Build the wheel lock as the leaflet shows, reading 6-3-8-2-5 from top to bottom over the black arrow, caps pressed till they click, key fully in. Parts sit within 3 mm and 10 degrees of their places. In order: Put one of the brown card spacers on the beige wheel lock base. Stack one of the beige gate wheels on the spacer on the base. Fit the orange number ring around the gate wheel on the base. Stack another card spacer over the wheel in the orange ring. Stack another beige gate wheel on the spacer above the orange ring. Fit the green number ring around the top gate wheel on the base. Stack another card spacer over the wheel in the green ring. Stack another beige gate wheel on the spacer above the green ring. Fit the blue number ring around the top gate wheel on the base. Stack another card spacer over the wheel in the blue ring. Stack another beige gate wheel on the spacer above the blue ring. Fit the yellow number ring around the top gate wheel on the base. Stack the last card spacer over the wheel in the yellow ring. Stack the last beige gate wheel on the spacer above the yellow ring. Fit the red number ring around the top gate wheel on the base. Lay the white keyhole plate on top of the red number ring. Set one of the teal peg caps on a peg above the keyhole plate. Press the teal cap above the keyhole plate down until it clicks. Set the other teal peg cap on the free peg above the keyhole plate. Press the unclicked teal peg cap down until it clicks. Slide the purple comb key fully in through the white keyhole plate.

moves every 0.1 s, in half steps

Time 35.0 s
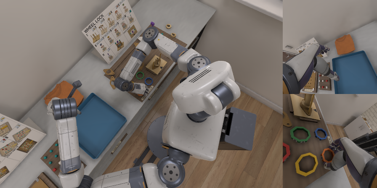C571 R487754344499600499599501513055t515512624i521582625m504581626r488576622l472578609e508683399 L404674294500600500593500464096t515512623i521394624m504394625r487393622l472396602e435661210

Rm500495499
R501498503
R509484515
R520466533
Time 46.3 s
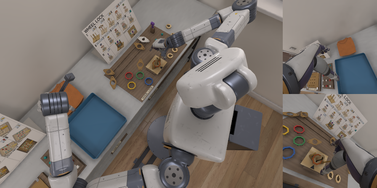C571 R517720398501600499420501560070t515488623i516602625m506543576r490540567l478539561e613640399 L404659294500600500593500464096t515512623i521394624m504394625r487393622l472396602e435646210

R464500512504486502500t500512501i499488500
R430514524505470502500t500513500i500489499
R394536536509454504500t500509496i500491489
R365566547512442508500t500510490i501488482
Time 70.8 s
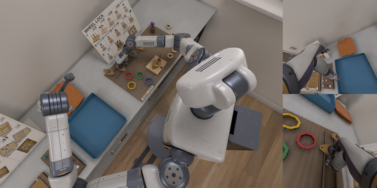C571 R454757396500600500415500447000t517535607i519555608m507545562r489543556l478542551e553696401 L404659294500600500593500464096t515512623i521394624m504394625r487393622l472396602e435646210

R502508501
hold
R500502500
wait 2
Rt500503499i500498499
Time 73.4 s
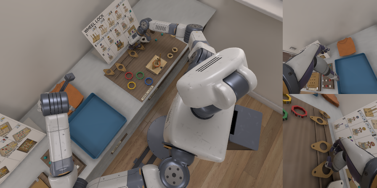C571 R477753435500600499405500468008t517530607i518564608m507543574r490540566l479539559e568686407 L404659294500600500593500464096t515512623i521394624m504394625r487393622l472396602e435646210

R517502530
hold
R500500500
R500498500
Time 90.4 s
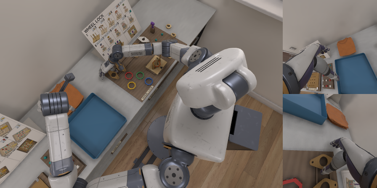C571 R432751376500600500408500460096t515488623i521606624m504606626r487606622l472602603e534701394 L404659294500600500593500464096t515512623i521394624m504394625r487393622l472396602e435646210

R518488514502488501500t500517501i500489501m500489499r500489500l500494503
R538478532504474502500t500516501i500486501m500488500r500489500
R566472558506456505500t500513500i500489500m500487500r500490499l500492503
R586476573506442507500i500490499m500489500r500489500l500492503
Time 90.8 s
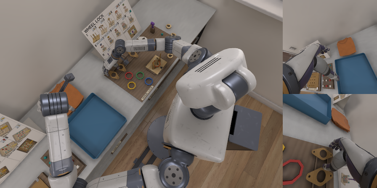C571 R439747383497600503418499443068t515507624i521590626m504590625r488592622l472592608e539697398 L404659294500600500593500464096t515512623i521394624m504394625r487393622l472396602e435646210

R584488572506444507500t500506500i500499500m500499500r500493500l500495502
R568502559504454506500t500501500i500498500m500497500r500497500l500497500
R540508533503472503500t500503500i500498500m500499500r500498500
R518506514t500507500i500494500m500496500
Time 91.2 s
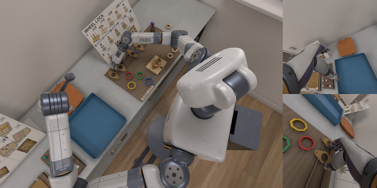C571 R451747393492600504436498423060t515511624i521586625m504586625r488586622l472587609e547693403 L404659294500600500593500464096t515512623i521394624m504394625r487393622l472396602e435646210

Rt499499500i500498500
hold
Rt500495500
Rt500498500
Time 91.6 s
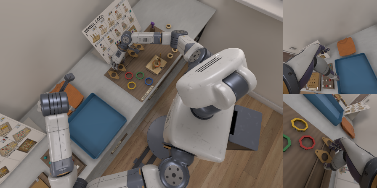C571 R451747393493600504436498423060t515510624i521584625m504585625r488585622l472587609e548693403 L404659294500600500593500464096t515512623i521394624m504394625r487393622l472396602e435646210

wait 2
R500506500
R500512500501500498500
R500520500
R500524500
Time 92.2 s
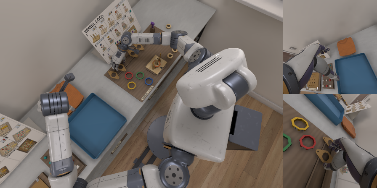C571 R451749393494600504436499423060t515510624i521584625m504585625r488585622l472587609e547693403 L404659294500600500593500464096t515512623i521394624m504394625r487393622l472396602e435646210

R500528500
R500528500
R497522501
R497516501
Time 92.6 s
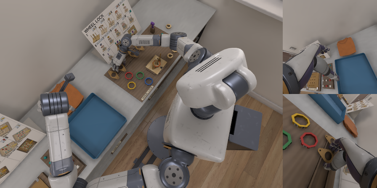C571 R451754393494600504436499423060t515510624i521584625m504585625r488585622l472587609e546695401 L404659294500600500593500464096t515512623i521394624m504394625r487393622l472396602e435646210

hold
R500504500
hold
hold
Rt500505500i500495500m500495500r500495500l500494500
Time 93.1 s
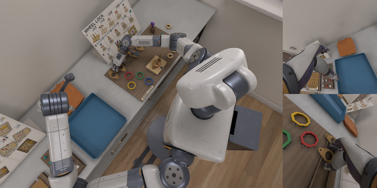C571 R451754393493600504436499423060t515510624i521584625m504585625r488585622l472587609e546696401 L404659294500600500593500464096t515512623i521394624m504394625r487393622l472396602e435646210

hold
Rt500505500i500495500m500495500l500494500
Rt500504500i500496500m500495500r500495500
Ri500498500m500499500r500493500l500496500
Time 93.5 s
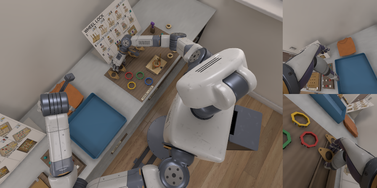C571 R450754393493600504436499423051t515514624i521579625m504579625r487581622l472580609e546696401 L404659294500600500593500464096t515512623i521394624m504394625r487393622l472396602e435646210

Rt500507500i500497500
Rr500497500
Rt501508499i500496499m500497499r500498500l500498500
Ri500495499m500496499r500498500
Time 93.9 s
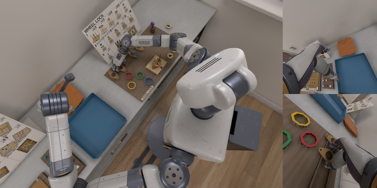C571 R451754393493600504436499423049t515515625i521579625m504580625r487577622l472577609e546696401 L404659294500600500593500464096t515512623i521394624m504394625r487393622l472396602e435646210

Ri500494499l500498500
hold
R502498501
R502480501498498499500
R506454501498494499500
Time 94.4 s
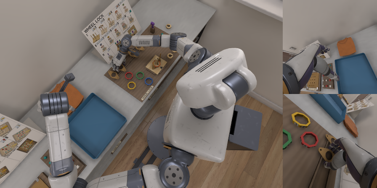C571 R451754393494600504436499423049t515515624i522578625m504579625r487575622l472575609e547695401 L404659294500600500593500464096t515512623i521394624m504394625r487393622l472396602e435646210

R527416503500480500500t500508499i499496500r500497500
R557390506500462500500
R593382508500438500500
R622390511500418500500
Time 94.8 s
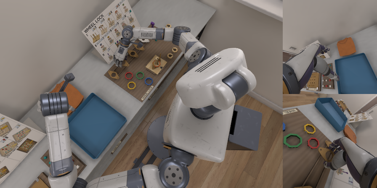C571 R460736394492600503454499411049t515515624i521579625m504579625r487573622l472575609e552687407 L404659294500600500593500464096t515512623i521394624m504394625r487393622l472396602e435646210

R647424513501400498500
R660456514501390498500
R664484514499386497500
R663494513499388497500e564440518
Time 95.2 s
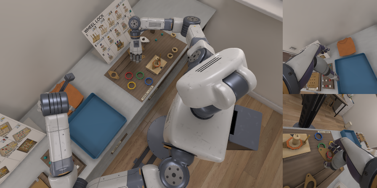C571 R488725396491600499520501402049t515515624i521579625m504579625r487572622l472575609e563677413 L404659294500600500593500464096t515512623i521394624m504394625r487393622l472396602e435646210

R648500511499398497500
R630504512499410497500
R599516509499430497500
R567524506499452497500
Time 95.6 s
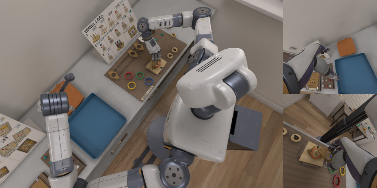C571 R513726398494600495571501430049t515515624i521579625m504579625r487572622l472575609e575665415 L404659294500600500593500464096t515512623i521394624m504394625r487393622l472396602e435646210

R534522502499476497500t499507500
R515510500499490497500
hold
R500500500
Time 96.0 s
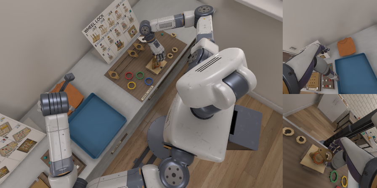C571 R518728398495600494579500438049t514515625i521578625m504579625r487572622l472575609e576664415 L404659294500600500593500464096t515512623i521394624m504394625r487393622l472396602e435646210

hold
hold
hold
R500502500
R502504501499502502500
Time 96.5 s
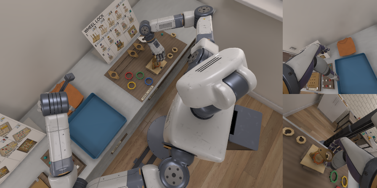C571 R518728398495600494579500438049t514515625i521578625m504579625r487572622l472575609e576664415 L404659294500600500593500464096t515512623i521394624m504394625r487393622l472396602e435646210

R502506501501502503500
R502506501
R500506500
hold
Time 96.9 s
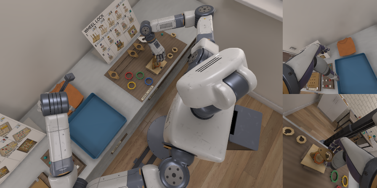C571 R518730398494600494578501437049t514515625i521578625m504579625r487572622l472575609e577664415 L404659294500600500593500464096t515512623i521394624m504394625r487393622l472396602e435646210

R500504500
R500504500
R500506500
R500504500499500502500
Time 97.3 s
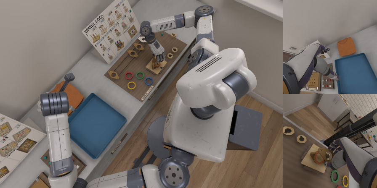C571 R518730398494600494578501437049t514515625i521578625m504579625r487572622l472575609e576664415 L404659294500600500593500464096t515512623i521394624m504394625r487393622l472396602e435646210

R500504500
R500502500
R500504500
R500504500t501508499m501498500
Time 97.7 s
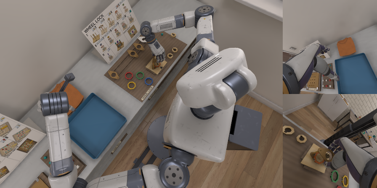C571 R518731398493600494578501437049t514515625i521578625m504579625r487572622l472575609e577664415 L404659294500600500593500464096t515512623i521394624m504394625r487393622l472396602e435646210

hold
hold
hold
R500506500 L500504500
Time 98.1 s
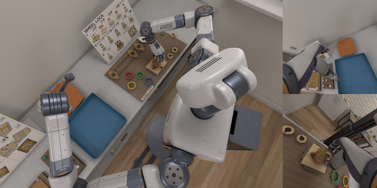C571 R518731398493600494578501437049t515515625i521579625m504579625r487573622l472575609e577664414 L404659294500600500593500464096t515512623i521394624m504394625r487393622l472396602e435646210

R500518500e498518499 L500518500e500516500
R500536500e498534499 L500536500e500534500
R500552500e498548499 L500554500e501548498
R500552500e498548499 L499552502e501548498
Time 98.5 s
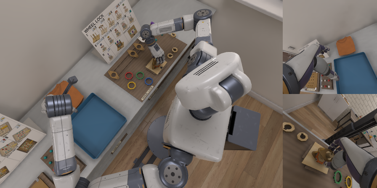C571 R518739398493600494578501437049t515515625i521579625m504580625r487572622l472575609e576670414 L404666294500600500593500464096t515512623i521394624m504394625r487393622l472396602e435651209

R500550500e498546499 L500548500e501546498
R500540500e499542502 L500538500e500542500
R500540500e499544502 L500540500e500542500
R500534500e501544503 L500536500e498542504
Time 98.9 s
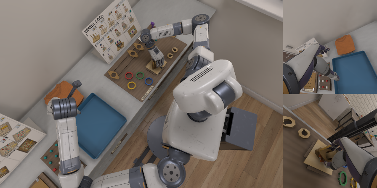C571 R518747398493600494578501437049t515515625i521579625m504580625r487572622l472575609e576678414 L404675294500600500593500464096t515512623i521394624m504394625r487393622l472396602e435660209

R500522500 L500524500
hold
R500500500
hold
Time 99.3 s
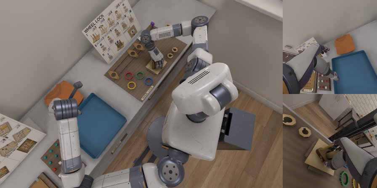C571 R518748398493600494578501437049t515515625i521579625m504580625r487572622l472575609e577681414 L404676294500600500593500464096t515512623i521394624m504394625r487393622l472396602e435663210

L500502500
hold
Rt502506500m499497500
Rt501502500i500498500m500499500
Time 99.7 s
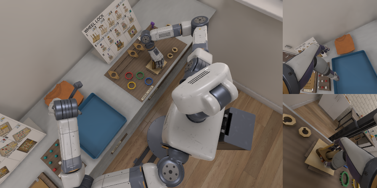C571 R518749398494600494578501437049t515515625i521579625m504579626r487572622l472575609e577681414 L404676294500600500593500464096t515512623i521394624m504394625r487393622l472396602e435663210

Rt500499500i500501500m500501500r500501500l500501500
Rt500497500i500503500m501503500r500503500l500503500
Rt500496500i500505500m500505500r500505500l500505500
Rt500495500i500505500r500511500l500511500
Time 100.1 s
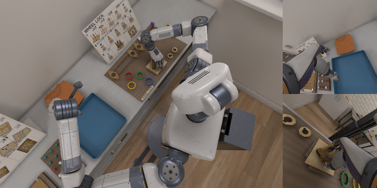C571 R518749398493600494578501437057t515511625i521583626m504583626r487577622l472579609e577681414 L404676294500600500593500464096t515512623i521394624m504394625r487393622l472396602e435663210

Ri500503500m500502500
Rt500498500
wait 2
R500498500t500501500 L500498500
R500486500e500488500 L500486500e500488500
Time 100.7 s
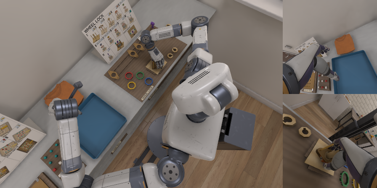C571 R518749398493600494578501437061t515509625i521585626m504584626r487584622l472587609e577681414 L404676294500600500593500464096t515512623i521394624m504394625r487393622l472396602e435663210

R500470500e500470500 L500468500e500470500
R500452500e500454500 L500450500e499454502
R500442500e500446500 L500442500e499446502
R500440500e500446500 L500442500e499446502
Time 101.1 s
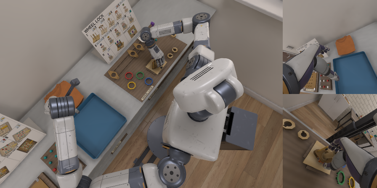C571 R518741398493600494578501437060t515510625i521585626m504584626r487584622l472587609e577674415 L404668294500600500593500464096t515512623i521394624m504394625r487393622l472396602e434656210

R500444500e500446500 L500444500e500446500
R500456500e498452499 L500454500e501450498
R500470500e498462499 L500470500e502462496
hold
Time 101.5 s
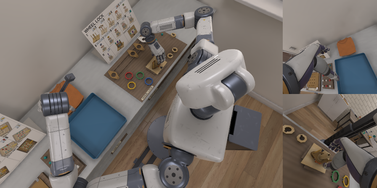C571 R518732398493600494578501437060t515510625i521585626m504584626r487584622l472587609e577665414 L404659294500600500593500464096t515512623i521394624m504394625r487393622l472396602e434646210

hold
hold
hold
hold
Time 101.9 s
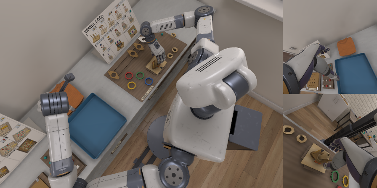C571 R518732398494600494578501437060t515510625i521585626m504584626r487584622l472587609e577664414 L404659294500600500593500464096t515512623i521394624m504394625r487393622l472396602e435646210

R509494504501514498500t500503500i500496500m500496500r500497500l501497500
R519490511501530498500i500498500m500499500
R536486523502556496500i500497500m500497500
R548484530502578496500t500503500i500498500
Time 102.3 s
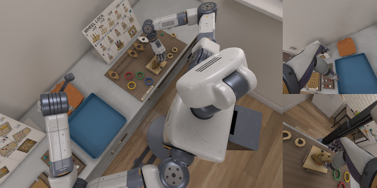C571 R521730400494600495566501425055t515512625i521582626m504582626r487582622l473584609e580657415 L404659294500600500593500464096t515512623i521394624m504394625r487393622l472396602e435646210

R560486538502598495500t500499500i500499500m499500500
R566488543502612495500t500504500i500497500m500498500e533328480
R569492546501618494500t500500499i500500499m500499500e529350469
R568498548500616496500i500501500e526388466
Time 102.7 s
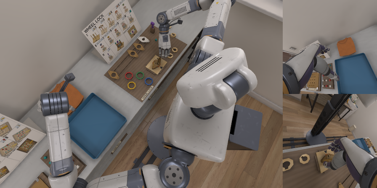C571 R533728408497600500504500400050t515515625i521579625m504580626r487582622l473584609e588628412 L404659294500600500593500464096t515512623i521394624m504394625r487393622l472396602e435646210

R563514546500606496500t500498500m500501500e531436470
R556534541500592496500e538484478
R540562529499566497500e536530492
R525582518498542499500i500499500e522556505
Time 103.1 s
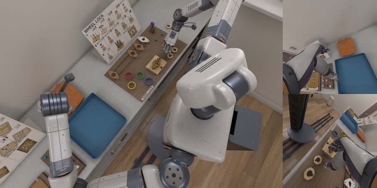C571 R544733415500600501446501416054t515512624i521581626m504581626r487582622l473584609e594622408 L404659294500600500593500464096t515512623i521394624m504394625r487393622l472396602e435646210

R510584507
R504568502500506500500
R500538500
hold
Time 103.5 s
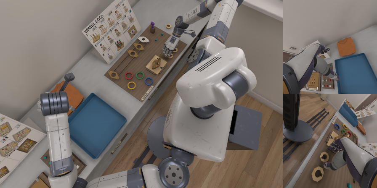C571 R545747416500600500439500421054t515512625i521581625m504581626r487582622l473584609e593632410 L404659294500600500593500464096t515512623i521394624m504394625r487393622l472396602e435646210

hold
R501500498
hold
R500504500
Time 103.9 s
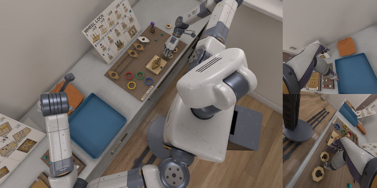C571 R545747416500600500439500421054t515512625i521581625m504581626r487582622l473584609e593632410 L404659294500600500593500464096t515512623i521394624m504394625r487393622l472396602e435646210

R500506500
R500512500
R500520500
R500526500
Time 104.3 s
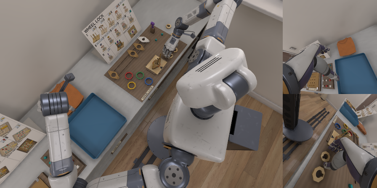C571 R545749416500600500439500420054t515512625i521581625m504581626r487582622l473584609e593634411 L404659294500600500593500464096t515512623i521394624m504394625r487393622l472396602e435646210

R500528500
R500526500
R500520500
R500512500
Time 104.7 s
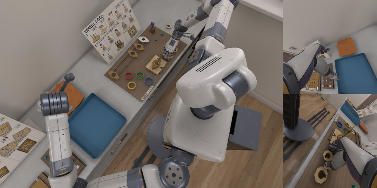C571 R545754416500600500439500420054t515512625i521581625m504581626r487582622l473584609e591637412 L404659294500600500593500464096t515512623i521394624m504394625r487393622l472396602e435646210

hold
R500502500
hold
hold
Rt500510500i500495500m500495500r500490500l500494500
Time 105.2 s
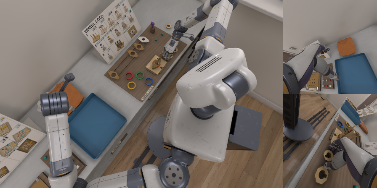C571 R545755416500600500439500421053t515513625i521580626m504581626r487581622l473583609e591638412 L404659294500600500593500464096t515512623i521394624m504394625r487393622l472396602e435646210

hold
Rt500505500i500495500m500494500r500495500l500495500
Rt500503500i500495500m500494500r500497500l500495500
Rt500500499i500499500m500499500l500495500
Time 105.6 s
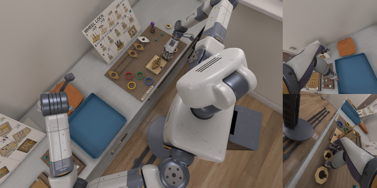C571 R545755416500600500439500421041t515519625i521575626m504575626r487572622l473575609e591638412 L404659294500600500593500464096t515512623i521394624m504394625r487393622l472396602e435646210

Rt501506499i500499500r500497500
Rt501509498i500498499m500500499
Rt500508499
Ri500495499m500497499r500499500l500499500
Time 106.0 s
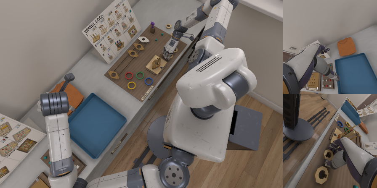C571 R545755416500600500439500421040t515522624i521576625m504576625r487570622l473573609e591638412 L404659294500600500593500464096t515512623i521394624m504394625r487393622l472396602e435646210

hold
hold
R500476500l500499500
R498446499
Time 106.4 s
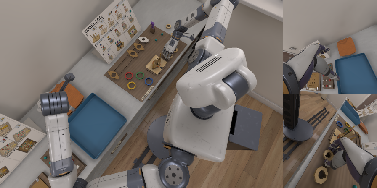C571 R545752416500600500439500421040t515521624i521575625m504576625r487569622l473572609e591637412 L404659294500600500593500464096t515512623i521394624m504394625r487393622l472396602e435646210

R493406497499504502500
R483378488499512502500e550426461
R457362468500536500500e574430443
R430370447500560500500e577442436
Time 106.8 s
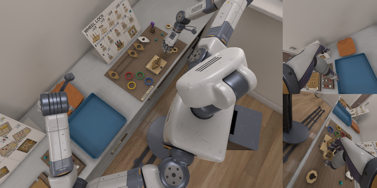C571 R540730413500600501429501430040t515521624i521575625m504576625r487569622l473572609e600624405 L404659294500600500593500464096t515512623i521394624m504394625r487393622l472396602e435646210

R410418431500578500500e548464456
R406472432498580499500e500472491
R416510443498570499500
R439526460497550501500
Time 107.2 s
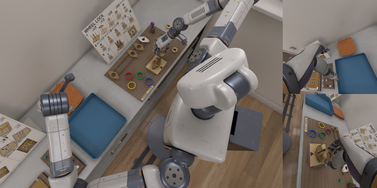C571 R524724401501600500404501470040t515521624i521575625m504576625r487569622l473572609e602617401 L404659294500600500593500464096t515512623i521394624m504394625r487393622l472396602e435646210

R458534472499534502500
R469532477499526502500
R482520486500516500500 L503498499
R492510492
